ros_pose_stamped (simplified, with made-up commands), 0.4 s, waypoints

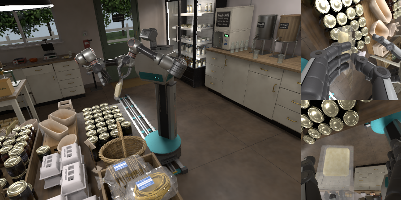R 565 -102 361, -14 38 -91, -80 -59 -12, 126, tips 0 -80 143, 23 78 145, 0 78 145, -23 78 145. L 530 36 416, 48 -32 -82, 40 -75 53, 0, tips 0 8 145, 23 -8 146, 0 -8 146, -23 -9 146. Base. Camera 1441 957 830, -72 -54 -44, -57 82 -8
right_pose: {position: {x: 0.5650, y: -0.1018, z: 0.3608}, orientation: {x: -0.880, y: 0.428, z: 0.150, w: 0.144}}
right_gripper: {position: 0.1261}
right_thumb: {thumb_x: 0.0000, thumb_y: -0.0796, thumb_z: 0.1429}
right_index: {index_x: 0.0230, index_y: 0.0784, index_z: 0.1446}
right_middle: {middle_x: 0.0000, middle_y: 0.0777, middle_z: 0.1446}
right_ring: {ring_x: -0.0230, ring_y: 0.0784, ring_z: 0.1446}
left_pose: {position: {x: 0.5305, y: 0.0362, z: 0.4164}, orientation: {x: 0.915, y: 0.266, z: 0.193, w: 0.232}}
left_gripper: {position: 0.0000}
left_thumb: {thumb_x: 0.0000, thumb_y: 0.0075, thumb_z: 0.1445}
left_index: {index_x: 0.0230, index_y: -0.0078, index_z: 0.1464}
left_middle: {middle_x: 0.0000, middle_y: -0.0083, middle_z: 0.1458}
left_ring: {ring_x: -0.0230, ring_y: -0.0088, ring_z: 0.1463}
base: {forward: 0.0000, left: 0.0000, turn_left: 0.000}

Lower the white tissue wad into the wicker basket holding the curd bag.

right_pose: {position: {x: 0.5360, y: -0.1632, z: 0.3046}, orientation: {x: -0.928, y: 0.364, z: -0.039, w: 0.066}}
right_thumb: {thumb_x: 0.0000, thumb_y: -0.0802, thumb_z: 0.1423}
right_index: {index_x: 0.0230, index_y: 0.0783, index_z: 0.1446}
right_middle: {middle_x: 0.0000, middle_y: 0.0777, middle_z: 0.1447}
right_ring: {ring_x: -0.0230, ring_y: 0.0783, ring_z: 0.1446}
left_pose: {position: {x: 0.5967, y: 0.1538, z: 0.4081}, orientation: {x: 0.896, y: 0.319, z: 0.198, w: 0.238}}
left_gripper: {position: 0.0004}
left_thumb: {thumb_x: 0.0000, thumb_y: -0.0036, thumb_z: 0.1388}
left_index: {index_x: 0.0230, index_y: -0.0017, index_z: 0.1439}
left_middle: {middle_x: 0.0000, middle_y: -0.0015, middle_z: 0.1426}
left_ring: {ring_x: -0.0230, ring_y: -0.0026, ring_z: 0.1442}
base: {forward: 0.0001, left: 0.0001, turn_left: 0.000}
